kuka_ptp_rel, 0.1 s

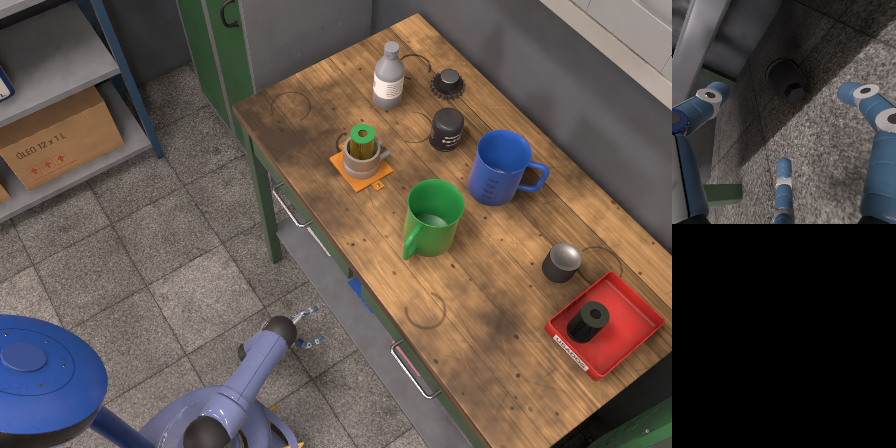R joints -9 95 23 96 -153 88 -24, 570 130 126, 90 -23 -36, -38 -4 -92, 110, tips 0 -63 147, 54 32 147, -54 32 147. Torso joints 19. Base. Camera 23 -443 2178, 38 32 -87, 64 -77 0

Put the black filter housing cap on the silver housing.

PTP_REL {A1 -2.20, A2 1.47, A3 -2.13, A4 -4.82, A5 1.53, A6 -2.76, A7 2.76}
GRIP(109.7)
